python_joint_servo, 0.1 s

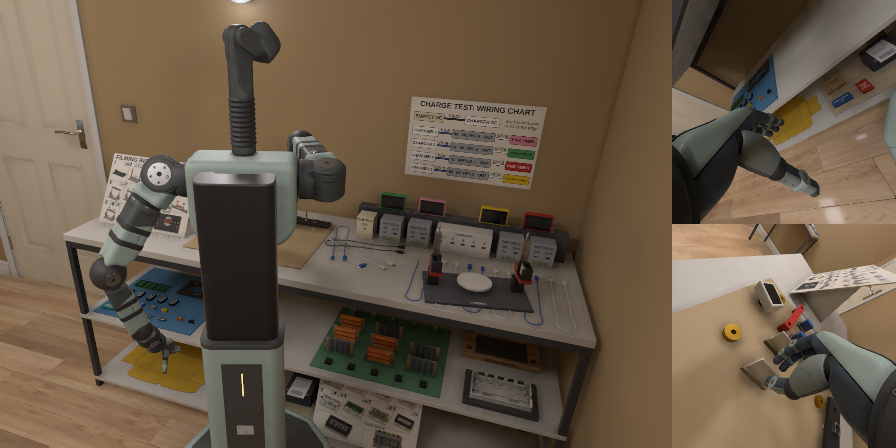R joints 100 -15 2 62 -29 -13 -42, 563 36 850, 0 -3 -100, 35 94 -3, 16, tips 13 25 104, 20 54 105, 5 54 105, -8 34 56. L joints 154 146 -44 65 -26 -1 -131, 167 304 527, 1 -2 -100, -100 0 -1, 81, tips 13 10 103, 18 -89 104, 3 -90 105, -11 -90 102. Torso joints 782. Base. Camera -1147 -175 1620, 91 -5 -40, -4 -100 3
right.servo_j([1.752, -0.254, 0.043, 1.085, -0.499, -0.231, -0.733])
right.gripper.move(0.016)
right.move_thumb(0.013, 0.025, 0.104)
right.move_index(0.020, 0.054, 0.105)
right.move_middle(0.005, 0.054, 0.105)
right.move_ring(-0.008, 0.034, 0.056)
left.servo_j([2.692, 2.548, -0.773, 1.135, -0.453, -0.021, -2.283])
left.gripper.move(0.081)
left.move_thumb(0.013, 0.010, 0.103)
left.move_index(0.018, -0.089, 0.104)
left.move_middle(0.003, -0.090, 0.105)
left.move_ring(-0.011, -0.090, 0.102)
torso.move(0.782)
base.move(0.000, 0.000, 0.000)

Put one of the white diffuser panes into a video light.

right.servo_j([1.720, -0.254, 0.040, 1.057, -0.494, -0.228, -0.738])
right.move_middle(0.006, 0.053, 0.105)
right.move_ring(-0.008, 0.034, 0.055)
